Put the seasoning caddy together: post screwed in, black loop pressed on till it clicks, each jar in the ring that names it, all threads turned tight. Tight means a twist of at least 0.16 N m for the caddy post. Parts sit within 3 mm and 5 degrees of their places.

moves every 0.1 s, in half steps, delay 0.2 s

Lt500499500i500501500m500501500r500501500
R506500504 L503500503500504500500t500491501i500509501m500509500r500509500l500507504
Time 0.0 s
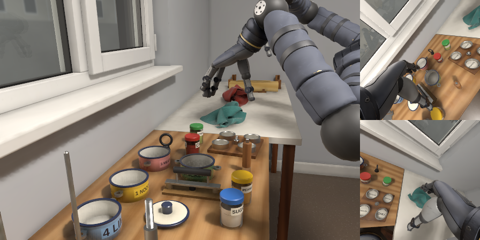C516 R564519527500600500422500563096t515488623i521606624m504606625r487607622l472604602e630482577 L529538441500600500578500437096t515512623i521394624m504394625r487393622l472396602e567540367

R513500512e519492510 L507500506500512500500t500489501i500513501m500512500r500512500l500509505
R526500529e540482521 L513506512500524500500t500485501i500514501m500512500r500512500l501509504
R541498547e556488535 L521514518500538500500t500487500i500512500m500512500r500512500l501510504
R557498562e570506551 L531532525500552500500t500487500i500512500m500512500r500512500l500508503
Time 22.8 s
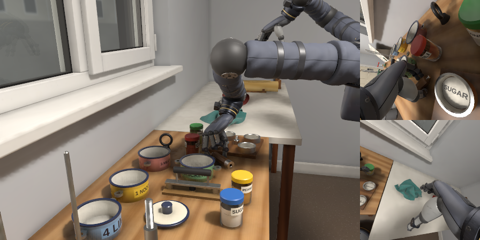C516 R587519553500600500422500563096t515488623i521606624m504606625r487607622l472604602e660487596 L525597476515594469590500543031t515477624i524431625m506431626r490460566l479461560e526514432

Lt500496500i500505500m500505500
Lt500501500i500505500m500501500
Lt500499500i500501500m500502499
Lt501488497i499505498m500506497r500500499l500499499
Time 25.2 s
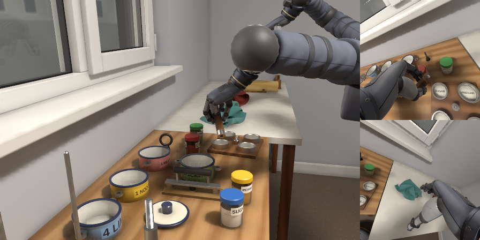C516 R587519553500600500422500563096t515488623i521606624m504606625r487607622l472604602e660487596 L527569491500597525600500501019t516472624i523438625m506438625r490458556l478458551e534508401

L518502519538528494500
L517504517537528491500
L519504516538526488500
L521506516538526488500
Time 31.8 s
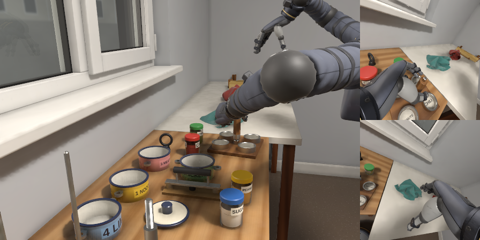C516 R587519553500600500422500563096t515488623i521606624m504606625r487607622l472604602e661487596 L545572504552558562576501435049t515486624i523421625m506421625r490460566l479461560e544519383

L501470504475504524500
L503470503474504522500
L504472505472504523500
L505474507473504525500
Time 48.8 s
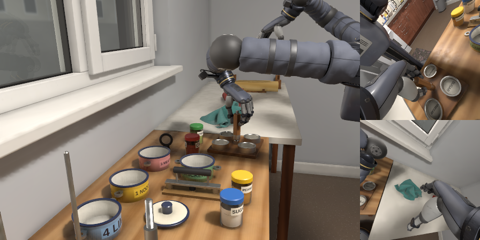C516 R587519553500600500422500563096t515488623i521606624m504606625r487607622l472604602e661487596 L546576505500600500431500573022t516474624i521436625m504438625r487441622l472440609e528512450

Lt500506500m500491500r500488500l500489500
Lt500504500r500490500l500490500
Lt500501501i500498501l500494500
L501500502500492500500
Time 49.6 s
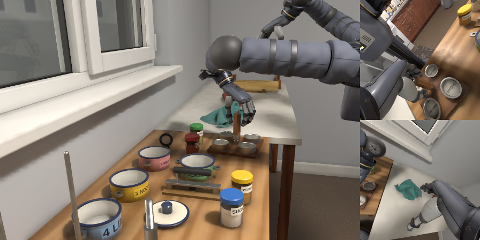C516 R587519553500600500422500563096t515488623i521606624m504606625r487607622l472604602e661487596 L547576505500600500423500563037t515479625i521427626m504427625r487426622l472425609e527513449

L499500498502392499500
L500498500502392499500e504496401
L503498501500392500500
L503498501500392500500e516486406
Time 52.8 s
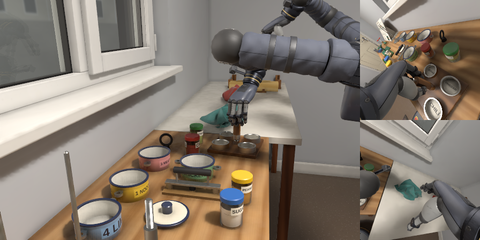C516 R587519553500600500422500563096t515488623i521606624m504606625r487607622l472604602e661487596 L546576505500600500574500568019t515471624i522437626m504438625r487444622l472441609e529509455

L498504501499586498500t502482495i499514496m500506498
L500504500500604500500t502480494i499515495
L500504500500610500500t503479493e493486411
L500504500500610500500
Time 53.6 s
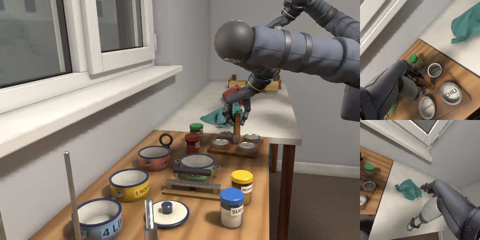C516 R587519553500600500422500563096t515488623i521606624m504606625r487607622l472604602e661487596 L546577505500600499583500445018t515471624i522437626m504439625r487445622l473443609e528505427

L500504500502582499500e518502438
L500504500500574500500
L500504500500570500500
L500504500499566498500
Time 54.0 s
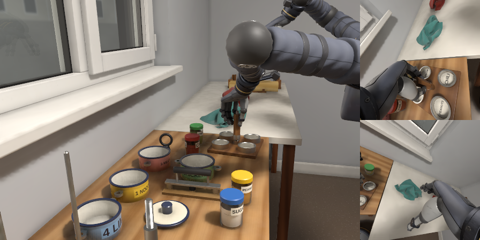C516 R587518553500600500422500563096t515488623i521606624m504606625r487607622l472604602e661487596 L546577505500600499530499405018t515471624i522437626m504439625r487445622l473443609e532506408

L500504500501562497500e498516501
L500504500502560499500
L500504500500566500500
L501504502500572500500
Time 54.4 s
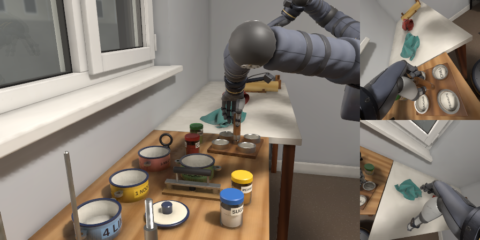C516 R587519553500600500422500563096t515488623i521606624m504606625r487607622l472604602e661487596 L546577505500600500482500402018t515471624i522437626m504439625r487445622l473443609e533506406

L501504502499576498500
L500504500499590498500
L500504500499604498500e479518576
L500504500499608498500
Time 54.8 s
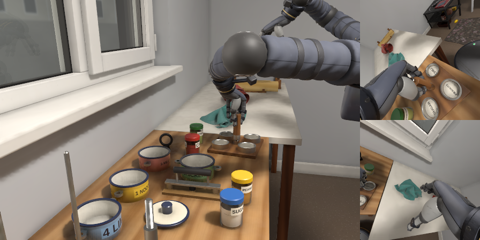C516 R587519553500600500422500563096t515488623i521606624m504606625r487607622l472604602e661487596 L546577505499600500433499426018t515471624i522437626m504439625r487445622l473443609e530511411

L501504502500610500500e487506599
L501504502500610500500
L500504500497610499500e501498600
L500504500497610499500
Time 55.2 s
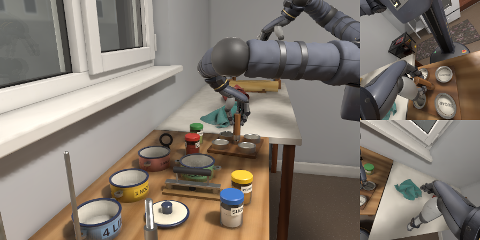C516 R587519553500600500422500563096t515488623i521606624m504606625r487607622l472604602e661487596 L546577505499600501400499499018t516471624i522437626m504439625r487445622l473443609e526514429

L500504500498606501500t501483495i499512496m501504498e510494578
L500502500500570500500t500494499i499505499m500501500
L500498500t500501500i500499500m500499500r500499500l500499500
Lt500502500i500498500m500498500r500498500l500498500
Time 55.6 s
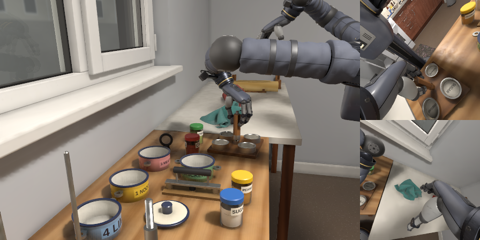C516 R587519553500600500422500563096t515488623i521606624m504606625r487607622l472604602e661487596 L546577505500600501428500569018t516471624i522437626m504439625r487445622l473443609e527513448

Lt500503500i500497500m500497500r500496500l500496500
Lt500504500i500497500m500496500r500495500l500495500
Lt500508500i500491499m500490500r500489500l500485500
Lt499505500i500493499r500488500
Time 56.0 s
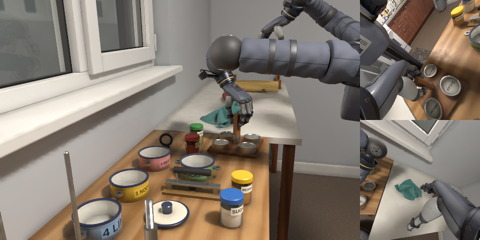C516 R587519553500600500422500563096t515488623i521606624m504606625r487607622l472604602e661487596 L546577505500600501431500573024t516474624i522434626m504436625r487442622l473440609e528513450

Li499495499m500494500r500488500l500489500
Li499499500l500495500
L502500499500486500500
L502500499500468500500
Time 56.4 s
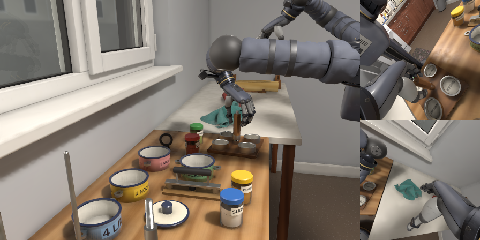C516 R587519553500600500422500563096t515488623i521606624m504606625r487607622l472604602e661487596 L546577505500600501431500573037t515479624i521427625m504427625r487429622l473426609e528513450

L502500499500438500500e494500462
L502500499500408500500
L499500498500394500500e495502417
L499500498500392500500
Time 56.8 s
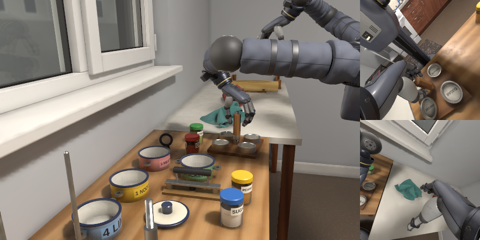C516 R587519553500600500422500563096t515488623i521606624m504606625r487607622l472604602e661487596 L547577505500600500410500544037t515479624i521427625m504427625r487427622l473425609e527513445

L500498500502390499500e506496402
L500498500502390499500
L500500500500394500500
L500500500500396500500e521482420
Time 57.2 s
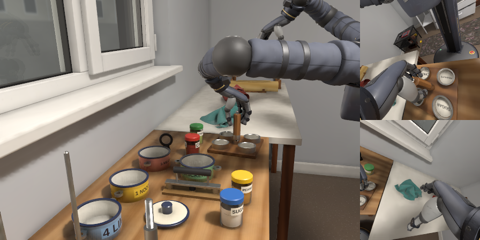C516 R587518553500600500422500563096t515488623i521606624m504606625r487607622l472604602e661487596 L546577505499600500407499463037t515479624i521427625m504427625r487427622l473425609e527513426

L501498502503410501500e522464443
L502498499503426501500
L502500499500434500500
L500500500500436500500
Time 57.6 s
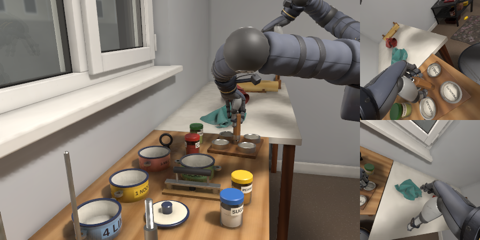C516 R587519553500600500422500563096t515488623i521606624m504606625r487607622l472604602e661487596 L546577505499600500455499411037t515479624i521427625m504427625r487427622l473425609e531509409

L500500500500438500500e504500488
L500500500500438500500e498522490
L500500500500436500500
L498500501500430500500
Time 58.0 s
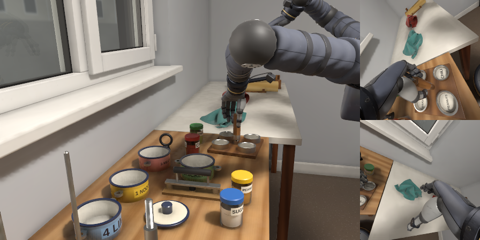C516 R587519553500600500422500563096t515488623i521606624m504606625r487607622l472604602e661487596 L547577505500600499501499400037t515479624i521427625m504427625r487427622l473425609e533505405

L499500503500424500500
L499498503500416500500
L499498503500404500500e478492591
L499500503501394502500
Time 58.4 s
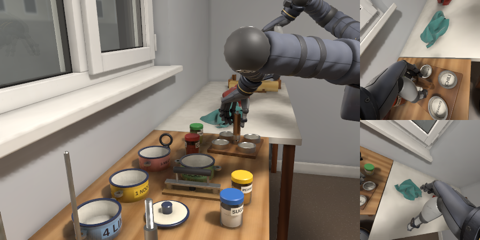C516 R587519553500600500422500563096t515488623i521606624m504606625r487607622l472604602e661487596 L546577505500600499553499415037t515479624i521427625m504427625r487427622l473425609e531508409

L501500502501390502500e485492627
L500500500498390501500t500495500i500505500m500505500r500505500l500504500
L500500500497392499500e508494614
L502502499497392499500t500495500i500505500m500506500r500505500l500504500e516474601
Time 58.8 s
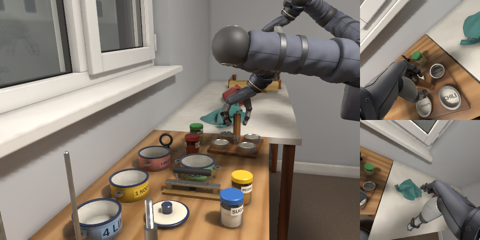C516 R587519553500600500422500563096t515488623i521606624m504606625r487607622l472604602e661486596 L546576505500600501598500479037t515479624i521427625m504427625r487427622l473425609e527507431

L501500497498390501500t500496500i500505500m500506500r500506500l500505500e518482583
L502498499498404501500t500497500i500505500m500506500r500505500l500505500
L502500499497446499500t500497500i500505500m500506500r500506500l500505500
Lt500496500i500501500m500506500r500506500l500505500
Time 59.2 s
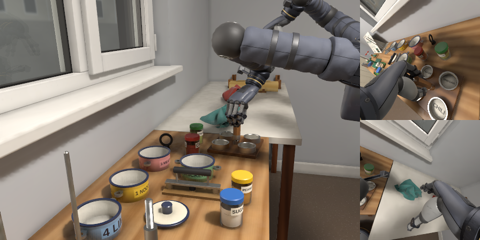C516 R587519553500600500422500563096t515488623i521606624m504606625r487607622l472604602e661487596 L546577505500600501582500557024t515473624i521434626m504435626r487434622l472431609e529505453

L502500499500498500500t500499500i500502500m500501500r500506500l500507500
Lt501491498i500506499m500501499
L500500500t501484495i500510497m501503498
L500502500499504498500t501482494i499511496m501505497
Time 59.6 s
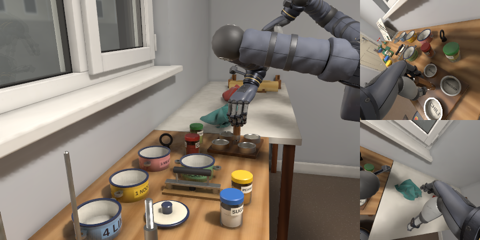C516 R587519553500600500422500563096t515488623i521606624m504606625r487607622l472604602e661487596 L546576505500600500573500569021t515472625i521435626m504438626r487441622l472438610e530506456

L500502500499518498500t501481494i499513496m501507497r500502500l500502500
L500504500502540499500
L498504501502574499500e495484463
L498504501500598500500t502480494i499514496
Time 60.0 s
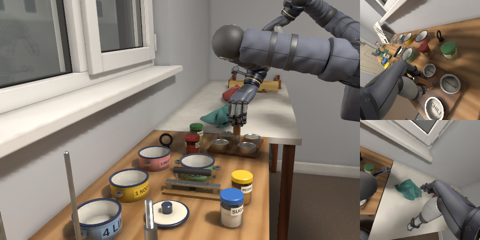C516 R587519553500600500422500563096t515488623i521606624m504606625r487607622l472604602e661487596 L547577505500600499579500561018t516470624i521436626m504439625r487443622l472441609e530506455

L500504500500608500500e492484422
L500504500500610500500
L500504500500610500500e498500386
L501504502500610500500
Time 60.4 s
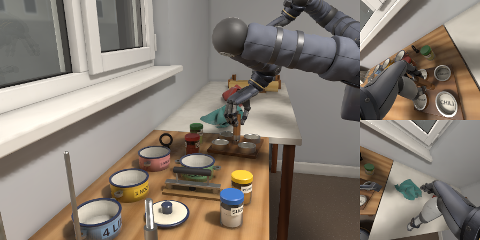C516 R587519553500600500422500563096t515488623i521606624m504606625r487607622l472604602e661487596 L546577505500600500600500493018t515470624i521436626m504439625r487444622l472442609e528502443

L501504502499608498500e514512382
L501504502501602497500
L503504501502590499500e520504427
L503504501502578499500
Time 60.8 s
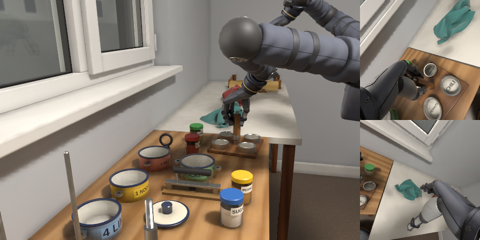C516 R587518553500600500422500563096t515488623i521606624m504606625r487607622l472604602e661486596 L546577505500600499563499422018t515470624i521436626m504439625r487444622l472442609e530503418

L503506501499572498500
L502504499499566498500
L503504501502560499500e500506496
L501504502502558499500e495532498
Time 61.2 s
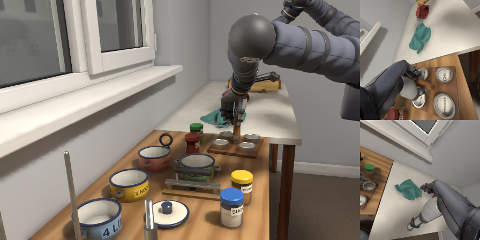C516 R587519553500600500422500563096t515488623i521606624m504606625r487607622l472604602e661486596 L546577505499600499509499400018t515470624i521436626m504439625r487444622l472442609e533503407

L500504500499562498500e490544502
L502506499499568498500
L503504501499574498500
L502504499499582498500
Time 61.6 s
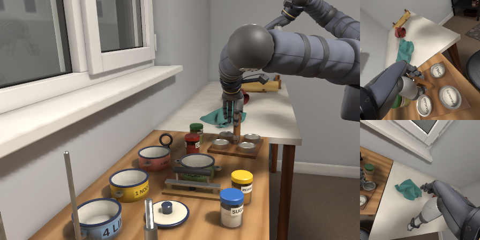C516 R587518553500600500422500563096t515488623i521606624m504606625r487607622l472604602e661487596 L546577505499600500464499407018t515471624i521436626m504439625r487444622l472442609e532507407

L502506499499596498500e480516567
L502504499499608498500
L502504499499610498500t502479493m500505499e484510595
L502504499499610498500
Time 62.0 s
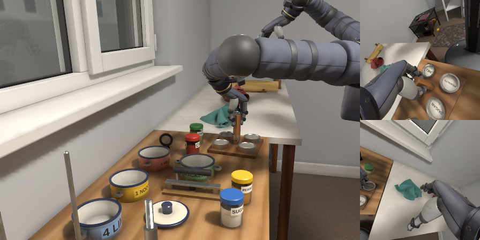C516 R587519553500600500422500563096t515488623i521606624m504606625r487607622l472604602e661487596 L546577505499600500414499449018t515470624i521436626m504439625r487444622l472442609e529512417

L502504499500610500500e496506599
L502504499498610501500e503498595
L502504499498610501500
L502504499497590499500t501488497i500508498m500503499e509496565
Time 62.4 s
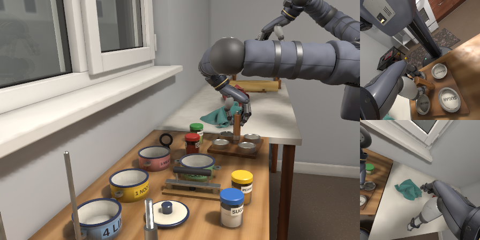C516 R587519553500600500422500563096t515488623i521606624m504606625r487607622l472604602e661486596 L546577505500600501404499529018t515471624i521436626m504439626r487444622l472442609e526514437

L502500499497546499500t500499500i500501500m500501500
Lt499501500i500499500m500498500r500498500l500498500
Lt499502500i500497500m500497500r500497500l500497500
Lt499503500i500496500m500495500r500495500l500495500
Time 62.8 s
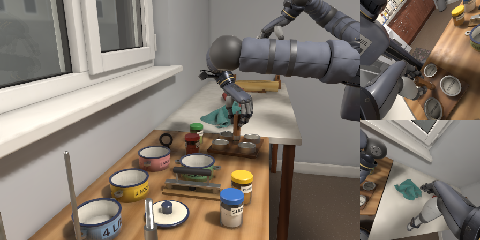C516 R587519553500600500422500563096t515488623i521606624m504606625r487607622l472604602e661487596 L547577505500600500431500573020t516472625i521436626m504439626r487444622l472442609e528513450

Lt499506500i500493500m500491500r500490500l500491500
Lt499508499i500493499m500490499r500488500l499486500
Lt500504499r500488500l500489500
Lt500501500i500498500m500497500l500493500
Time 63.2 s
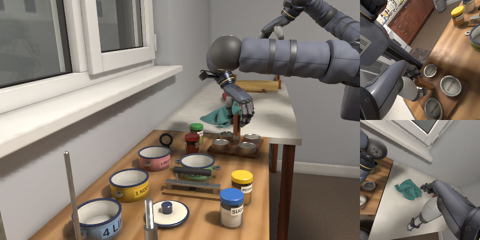C516 R587519553500600500422500563096t515488623i521606624m504606625r487607622l472604602e661487596 L547577505500600500431500573031t515477625i521430626m504432626r487436622l472434610e528513450

hold
L500500500500494500500
L500498500500480500500
L497500499500454500500
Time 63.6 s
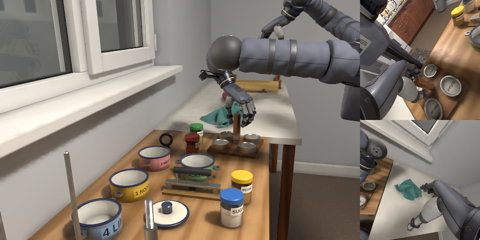C516 R587519553500600500422500563096t515488623i521606624m504606625r487607622l472604602e661487596 L547577505500600500431500572038t515479624i521427626m504427625r487427622l472425610e528513450

L497500499501420502500e492502445
L499500498500398500500
L502498499502392499500e497500412
L502500499502392499500
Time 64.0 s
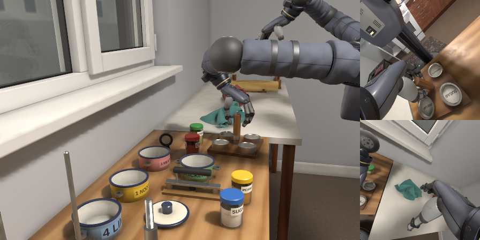C516 R587519553500600500422500563096t515488623i521606624m504606625r487607622l472604602e661487596 L546577505499600500406499534037t515479625i521427626m504427625r487427622l472425610e527513443

L500498500500392500500e510492400
L500498500500392500500
L500498500503394501500
L500500500503402501500e522474432
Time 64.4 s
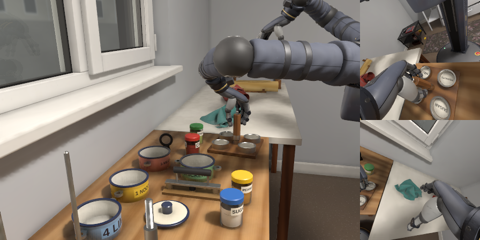C516 R587519553500600500422500563096t515488623i521606624m504606625r487607622l472604602e661487596 L546577505500600499411499454037t515479625i521427626m504427625r487427622l472425610e527513423

L500500500502418499500
L503498501500432500500e514468475
L503500501500436500500
L500500500500438500500e507490485
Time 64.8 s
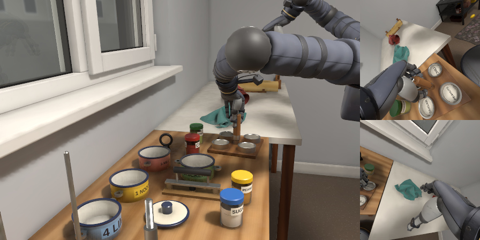C516 R587518553500600500422500563096t515488623i521606624m504606625r487607622l472604602e661487596 L546577505500600500461500408037t515479625i521427626m504427625r487427622l472425610e531508408

L502500499500438500500e501518485
L500500500500436500500
L498500501500432500500
L498500501500426500500
